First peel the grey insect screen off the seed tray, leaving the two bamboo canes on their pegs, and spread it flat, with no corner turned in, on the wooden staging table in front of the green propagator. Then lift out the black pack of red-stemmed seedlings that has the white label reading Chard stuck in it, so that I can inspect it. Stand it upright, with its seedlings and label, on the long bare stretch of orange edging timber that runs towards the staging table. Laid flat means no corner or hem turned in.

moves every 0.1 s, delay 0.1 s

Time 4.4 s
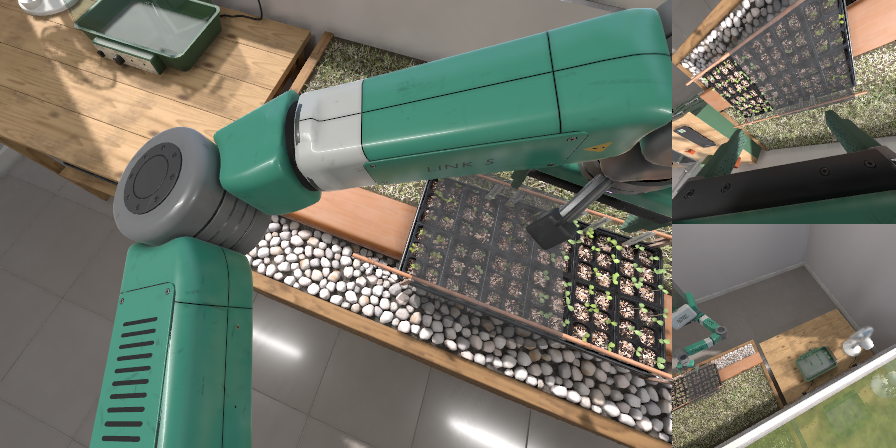C568 R573577291540590515423525559110e469557279

hold
B500505500
B500517500
B500530500
B500534500
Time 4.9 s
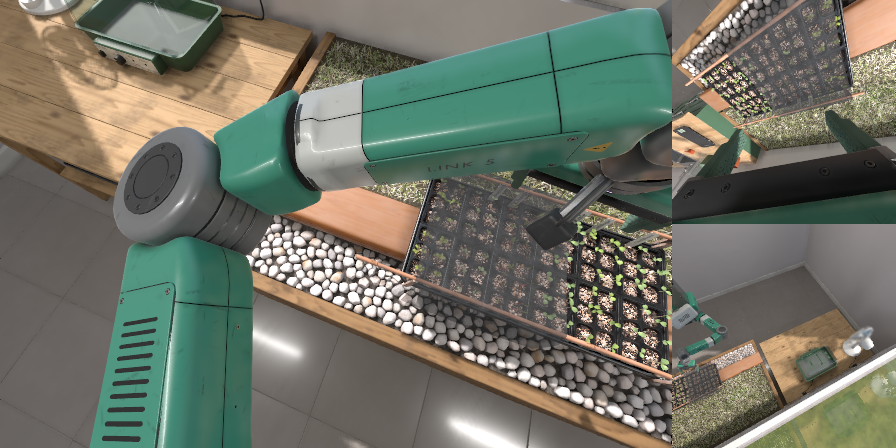C568 R573577290540590515423525559110e471557279

B500526500
hold
hold
hold
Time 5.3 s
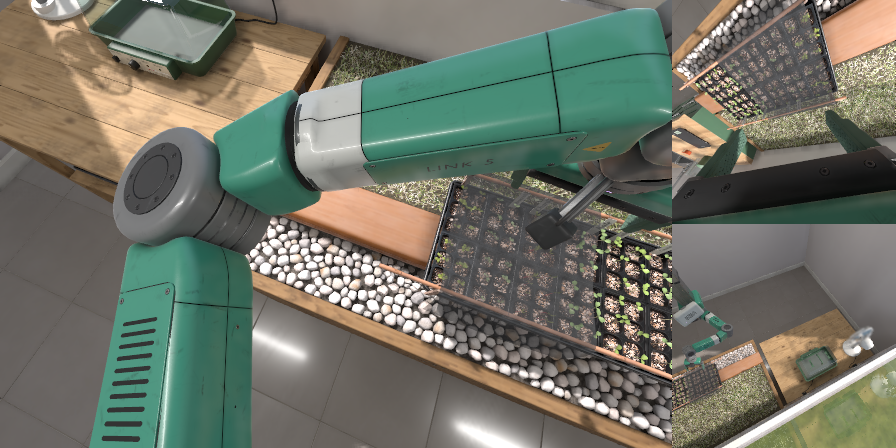C568 R573577291540590515423525559110e469557279

hold
hold
hold
R504508500499498497500
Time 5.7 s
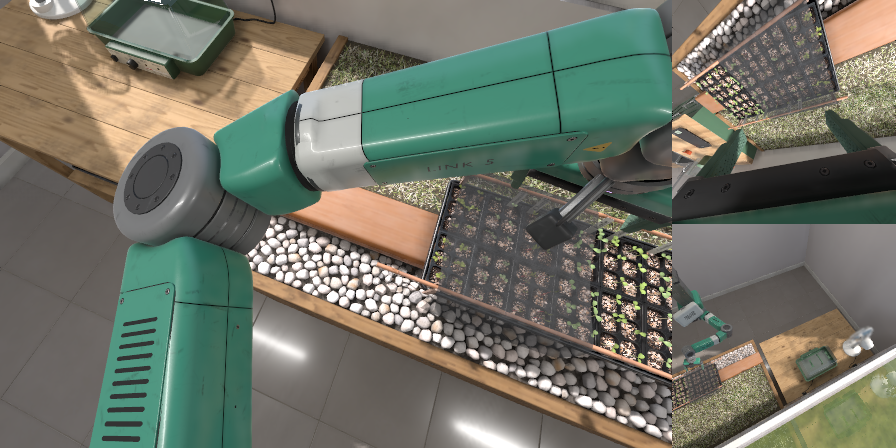C568 R573577291540590515423525559110e469557279

R509518500499496493500
R516532499498494489500
R520539499497492486500
R523542498496491483500
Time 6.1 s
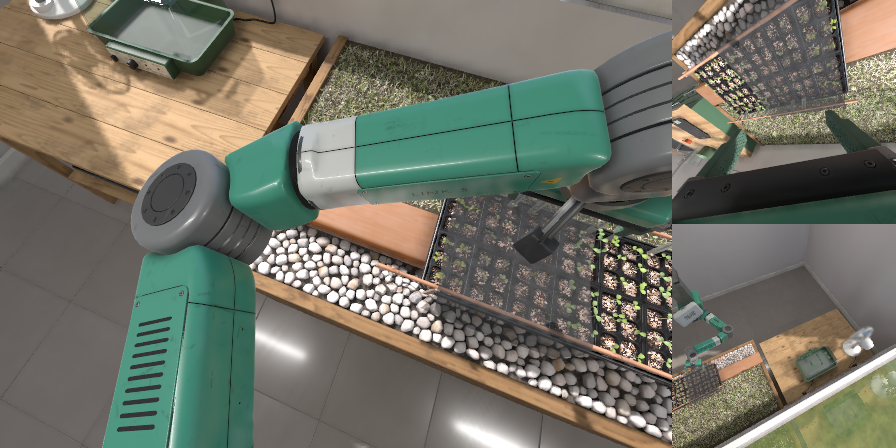C568 R577585291548586516423534554110e468564279

R523539495497490482500
R522531492497489482500
R521521489496488482500
R519513486496488483500
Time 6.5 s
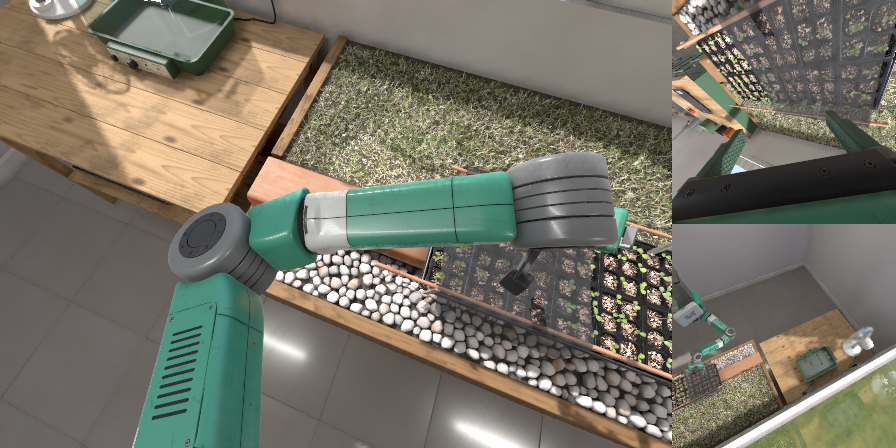C568 R586599289565574520426554541110e467583274

R518509484496488483500
R516505482496487484500
R513502482496486484500
R511499480496485485500
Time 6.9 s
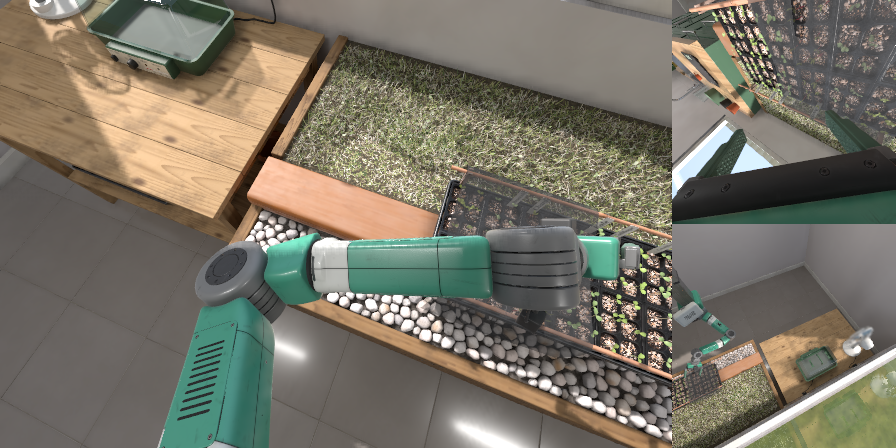C568 R593602283575559528435571526110e468599266

R509497480495485486500
R506496479495485486500
R503496479495484487500
R499496478495483488500
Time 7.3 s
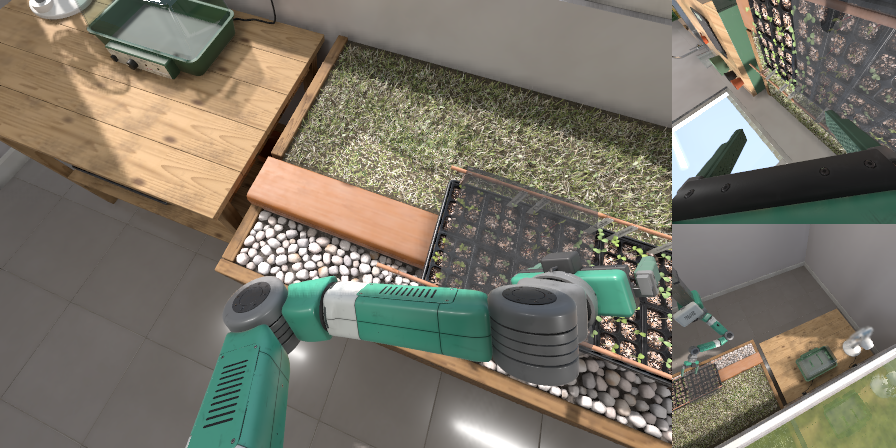C568 R596601275579546541446584509110e473614256

R497497477495483489500
R494498477495482490500
R490500478495482491500
R487502478495481492500
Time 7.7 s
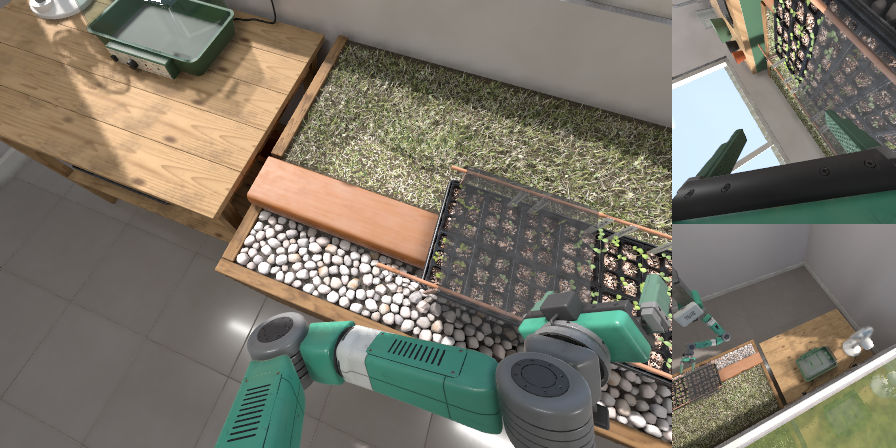C568 R595600266574538556459591492110e480626243

R483504477494481494500
R480506476494480495500
R477509476494480497500
R472515475493480499500
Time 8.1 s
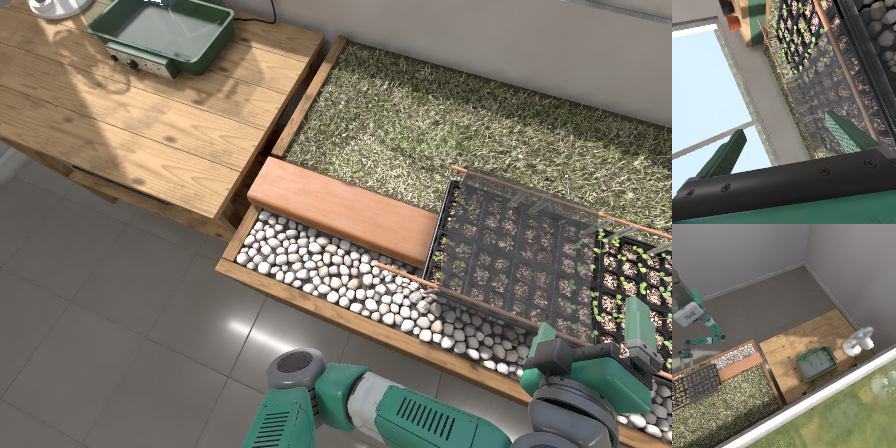C568 R588601257561537570472593475110e486634229

R469519475493480501500e506511469
R467523475493481503500e501510469
R468525476493483504500e498509468
R474521481494487504500e497506476
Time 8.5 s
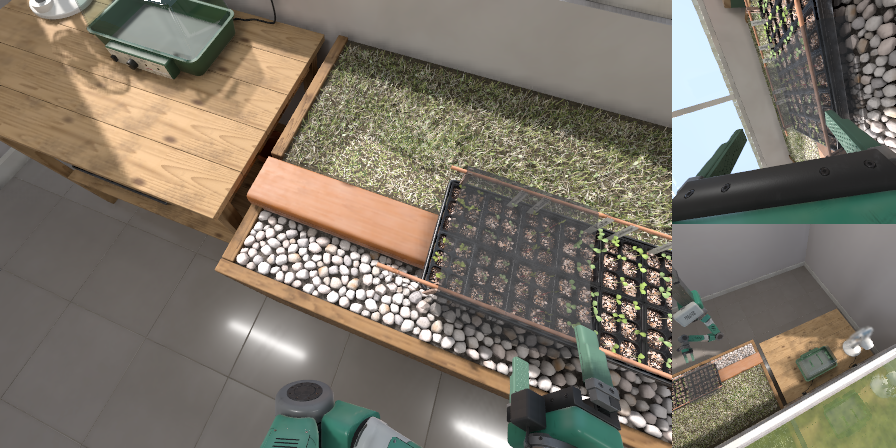C568 R576608246541544580480590460110e488639216

R481515487495491503500
R490508494497495502500
R496504498
hold
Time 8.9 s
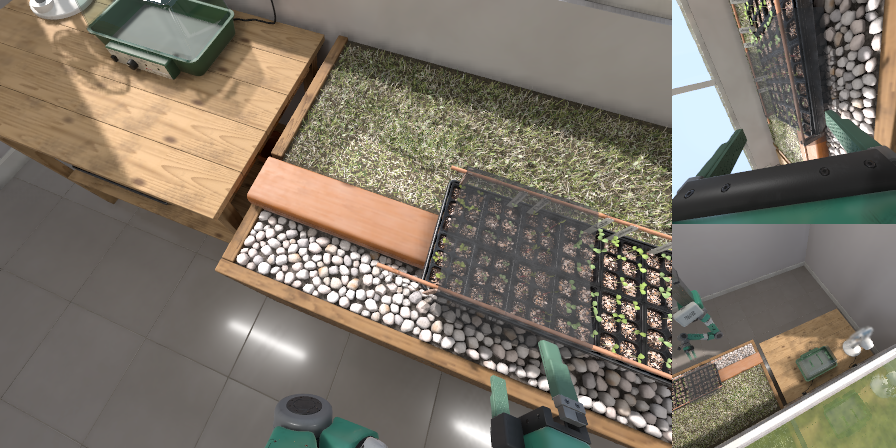C568 R569613242531550581483587453110e487640210

hold
hold
R503509502503500499500
R505519504507500498500
R506531508511500497500
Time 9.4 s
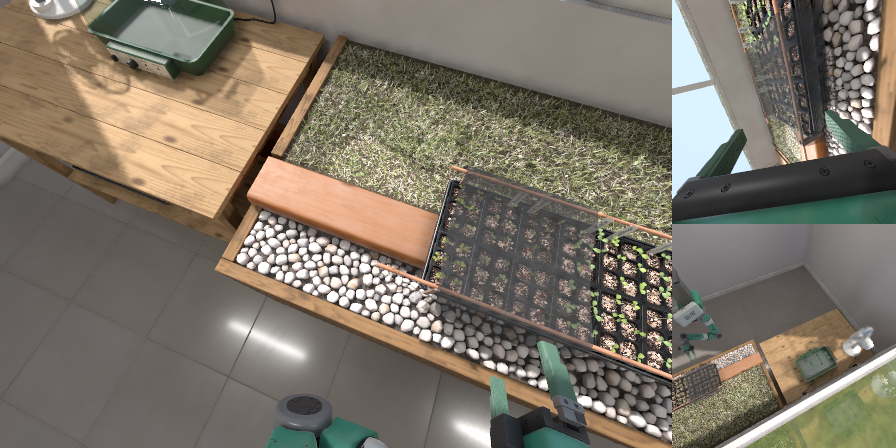C568 R570614241531549581483587454110e487640212

R507539509513500496500
R508544509513500495500
R509544510514500494500
R509537512512501495500e492495511
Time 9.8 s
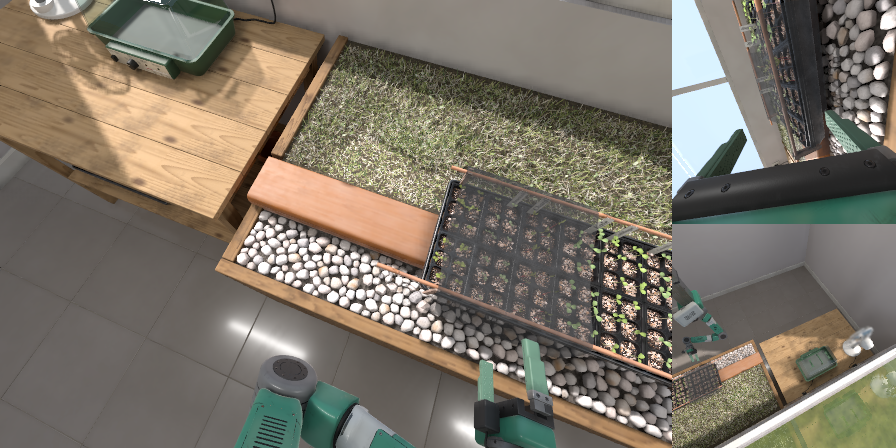C568 R573629245533533589488594469110e478635227

R510529513509501497500e496497505
R509519515505501498500e499499503
R509512518503500499500e501498503
R508507520
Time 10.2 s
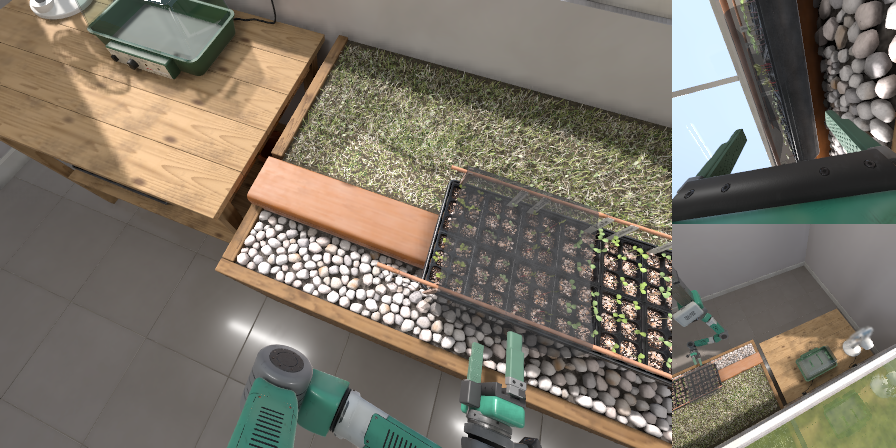C568 R576641250535519592493598483110e476633230

R508504520500500500500
R508502520
R507500519
R505494513
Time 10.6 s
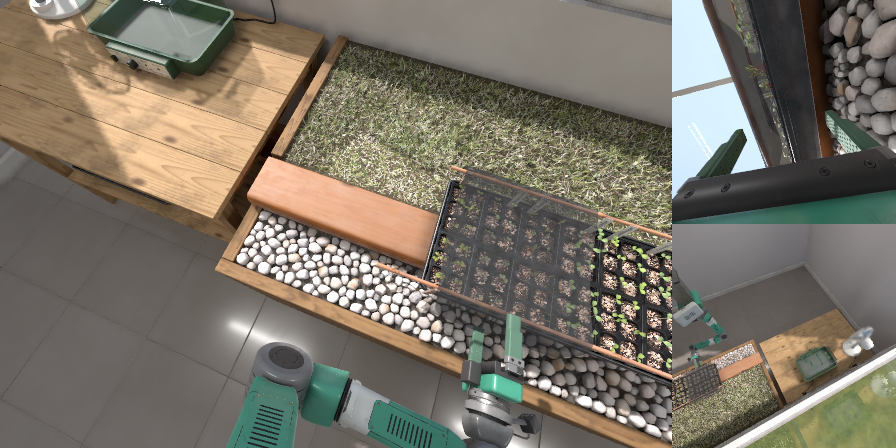C568 R579643258535517592493598484110e477633231

R502488504
R499485496
R497486491
R496487488
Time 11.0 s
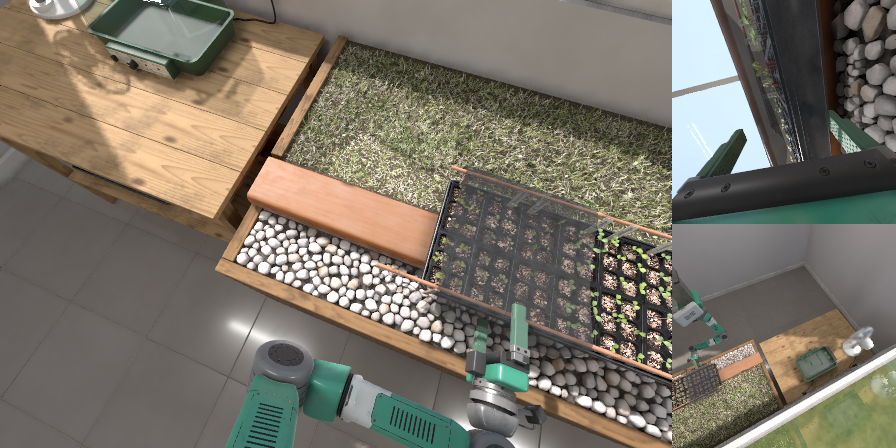C568 R580639261535518592493598484110e477632232

R495489487
R495491487
R495494488
R497496493
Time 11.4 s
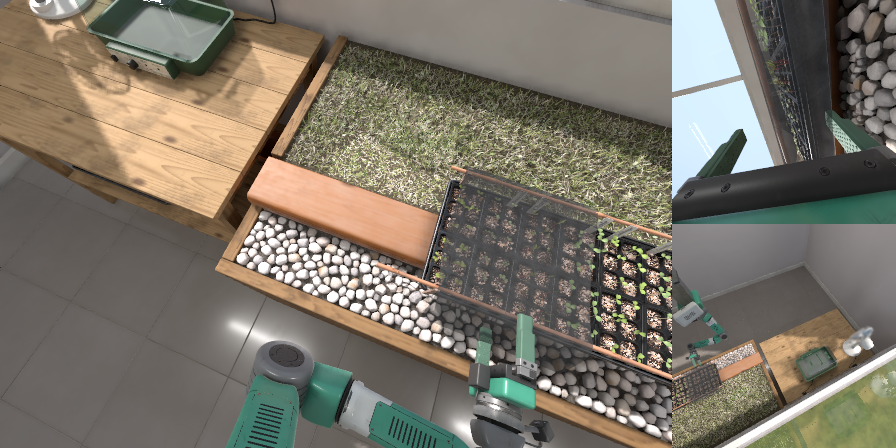C568 R579635256535518592493598484110e477633232

hold
R500499500
hold
hold
